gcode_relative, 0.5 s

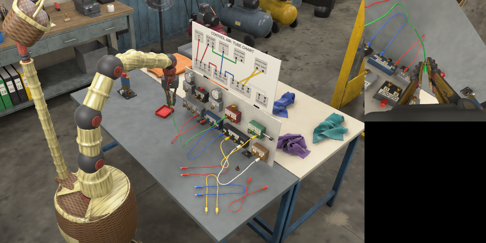R 641 28 269, 8 5 -100, -54 84 0, 11. Base. Camera -584 -1046 1394, 61 50 -61, 62 -78 -2

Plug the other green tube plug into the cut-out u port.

G91 G1 X84.0 Y-46.3 Z-19.8 A0.5 B-0.4 C-36.9 S0.3
